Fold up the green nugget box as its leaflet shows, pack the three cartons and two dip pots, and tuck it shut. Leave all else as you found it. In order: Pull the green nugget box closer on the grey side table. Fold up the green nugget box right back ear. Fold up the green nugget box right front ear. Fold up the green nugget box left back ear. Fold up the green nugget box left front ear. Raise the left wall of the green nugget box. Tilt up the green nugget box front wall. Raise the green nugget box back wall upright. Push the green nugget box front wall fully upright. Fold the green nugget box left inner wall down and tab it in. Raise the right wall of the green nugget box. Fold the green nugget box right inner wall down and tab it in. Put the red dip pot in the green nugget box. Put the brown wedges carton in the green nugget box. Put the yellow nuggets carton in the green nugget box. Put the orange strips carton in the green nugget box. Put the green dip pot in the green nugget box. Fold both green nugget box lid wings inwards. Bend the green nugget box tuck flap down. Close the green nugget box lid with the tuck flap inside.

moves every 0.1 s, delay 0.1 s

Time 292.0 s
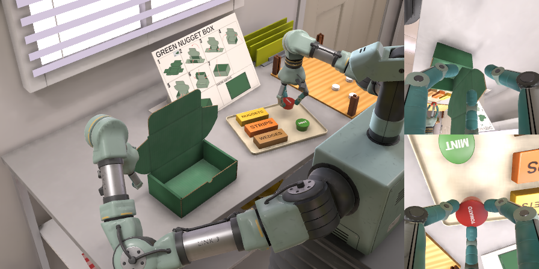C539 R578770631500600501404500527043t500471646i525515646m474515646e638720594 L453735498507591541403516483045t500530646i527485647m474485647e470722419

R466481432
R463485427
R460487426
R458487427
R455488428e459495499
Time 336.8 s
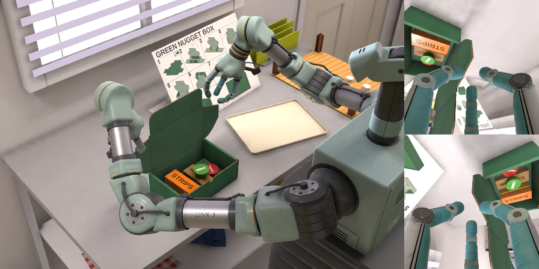C539 R513733586458591493481484403028t500478647i519511646m481511647e593723583 L454733528507591541403516483027t500522647i519489647m482489646e471720450

hold
hold
R501502499 L502502500
R500507497 L503507501
R498516495 L505516503
R496523493t500504500i497498500m504498500 L506523505t500496500i496502500m503502500
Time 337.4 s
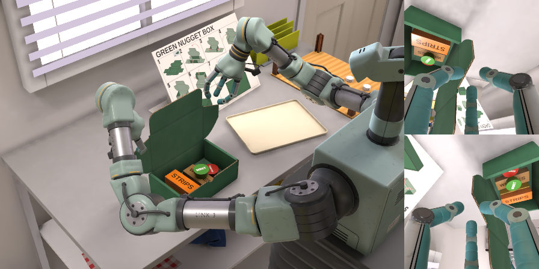C539 R513735586458591493481484403028t500478647i519511646m481511647e592725582 L455735529507591541403516483027t500522647i519489647m482489646e471721450

R495526493t500505500i496498500m505497500e493524486 L507526505t500495500e510525508
R496524494t500505500i496498500e493522486 L506524505t500495500i495503500m504502500e510523507
R498516496t500505500i496497500m505497500 L506516503t500495500i495503500m504502500
R500508497t500505500i496497500m505497500 L504508501t500495500i495503500m504502500
Rt500505500i496497500m505497500 L503502499t500495500i495503500m504502500
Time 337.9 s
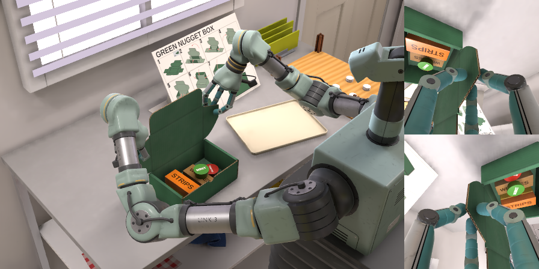C539 R511744584458591493481484403012t500487647i513507647m488507647e591732578 L456744531507591541403516483012t500513647i512493647m487492646e474728451

Rt500505500i495498500m505497500 Lt500495500i495503500m504502500
R503498498t500505500i495498500m505497500 Lt500495500i495503500m504502500
Rt500505500i499500500m506497500 L502499498t500495500i499501500m505503500
Rm506497499 Lt500500499i500500499m505503500
R502499499t500512493i483490489m517491488 L503499499t500501499m506503499
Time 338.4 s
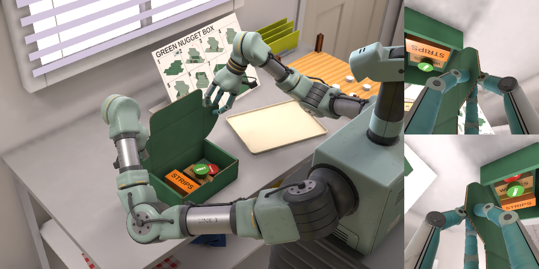C539 R511744583458591493481484403004t500492647i511506647m493504648e592732578 L457744530507591541403516483006t500510647i510494647m490495648e474729451

R502499499t500522484i469482475m529484474 Lm507503499
Rt500530476i462478463m537480460 Lt500486494i483510490m515508490
Rt500526479i465480467m534481465 Lt500475485i470518476m528515475
Rt500521486i471483477m528484475 Lt500468477i462522462m536520461
Rt500519487i473484479m527485477 Li463522463
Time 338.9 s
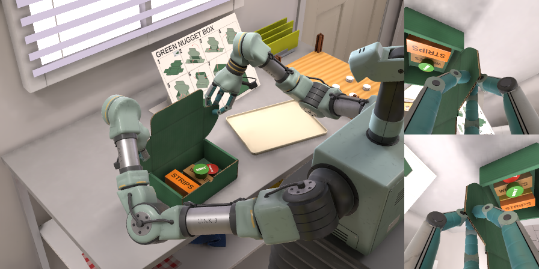C539 R511745583459591493481484403000t500495645i508505646m494503646e592732578 L457745530508591541403516483000t500506645i508495646m494498646e474729450

Lt500471478m535519464
Ri473484478 Lt500472478
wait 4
R503498500
hold
hold
hold
R503498499499503500500t500524483i468481472m531483470 L502498498500497499500
R503498498497507500500t500526480i465480467m534481465 L503498497500493497500
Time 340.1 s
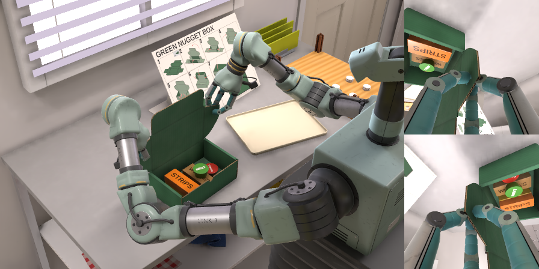C539 R511744583459591493481484403000t500494645i508505646m494503646e592732579 L457745530508591541403516482000t500505645i508494646m494497646e474729450

R504498497495512499500t500528478i464479465m535480463 L504498496500487495500
R505498496492517499500 L505498495499482493500
R506498496491521498500t500523483i469482473m530483471 L506498495499479491500
R506498495490523498500t500519487i473484479m526485477 L506498495498477490500
R506498495489524498500e504499502 L507498495498476489500
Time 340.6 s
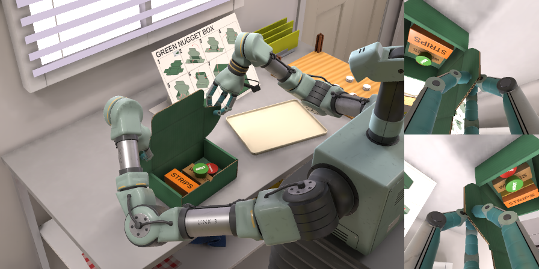C539 R512744582459591494460476412000t500495645i509505646m495503646e594731580 L458745529507591541411525461000t500505645i508495646m495497646e473728447

R506498495489524499500t500522484i469482473m529483472 L507498495498476489500
R506498494489524499500t500525481i465481468m532481467 L508498495499476489500e499499496
R506499493489524499500t500527479i463480464m534480464 L508499495499476489500
R506499492489524498500 L509499496499476489500
R506499492489524498500 L509499496498476489500
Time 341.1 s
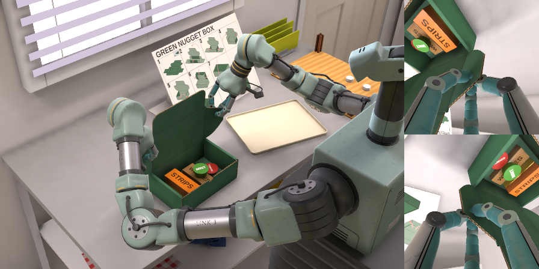C539 R514745580459591494434465433000t500495645i510503646m496504645e597731582 L461745527507591542433535435000t500505645i509496646m496496645e472727444

R505499492489524498500 L509499496498477489500
R505498491489524499500 L510499496498477489500
R504499490489524499500e502500501 L511499497498476489500
R504499488489524499500e501500501 L512499497499476489500
R503499487489524498500 L514499498499476489500
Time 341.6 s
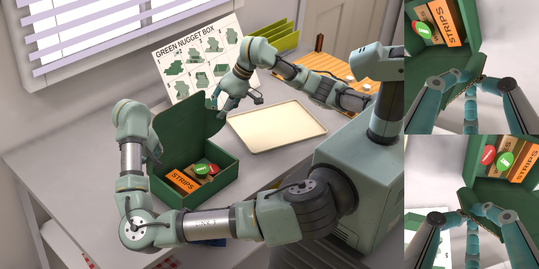C539 R515745577459591494416459463000t500495644i510503646m497504645e599729584 L464745526507591541462540417000t500505645i510496646m496496645e470725441

R502499487489524498500 L514499498499476489500
R500498487489523499500 L515499500498477489500
R499498487489523499500 L514498502498477489500e500498503
R497498487489523499500 L515499505498477489500m533520464
R495498486489523499500e492498497 L516499506499477489500
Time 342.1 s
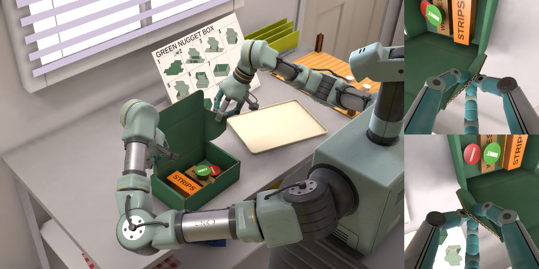C539 R515745572459591494409459497000t500495644i511503646m497504645e599727585 L468745526506591541496541409000t500505645i510496647m496497645e470723439

R494500483489522499500e492501496 L518500507500478489500
R495502481490520501500i461481463e493505495 L520503506501480491500i461521462
R500506479495516504500e500513495 L521507501504485495500
R505511479501510507500 L522511495507490500500
R511515479506505511500 L522516490510495506500
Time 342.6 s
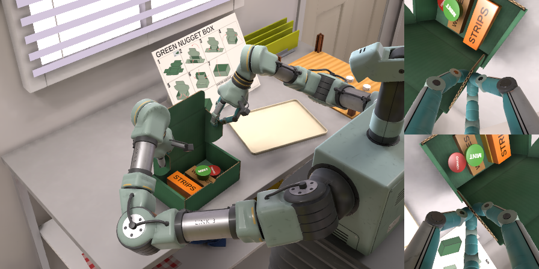C539 R514746566456590498413458525000t500495645i511503647m495502645e599728584 L474746527502590544523542413000t500505644i510495647m494498645e470724438

R514519480509502512500 L521519487512498509500m535518465
R514522482511500513500 L519522487513500511500
R513523484511499513500 L517524487513502511500
R512523486511498511500 L515524489511503511500
R510522488509497509500m535481464 L512523490509503509500
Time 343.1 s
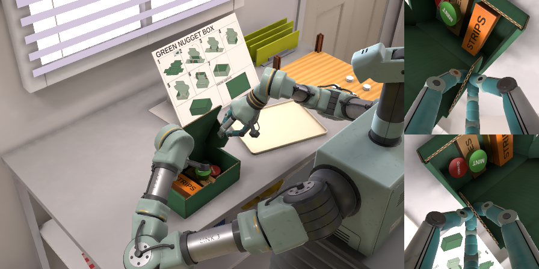C539 R519753560442580512422441519000t500495644i512503647m494502645e607742580 L481753522489581558518559421000t500504644i509495647m493499645e474736426

R507517491507497506500e515530485 L508518494507503507500
R504512494504497504500 L505513497504502504500
hold
hold
hold
